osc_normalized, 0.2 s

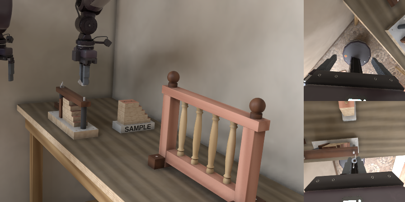R 345 -251 216, 0 0 -100, -42 -91 0, 16. L 271 144 179, 0 0 -100, 24 -97 0, 110. Base. Camera -825 -1274 540, 83 51 -24, 54 -84 7

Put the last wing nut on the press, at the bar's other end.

[0.020, -0.002, -0.130, 0.000, 0.000, 0.000, 1.00, 0.000, 0.000, 0.000, 0.000, 0.000, 0.000, -1.00, 0.000, 0.000, 0.000]
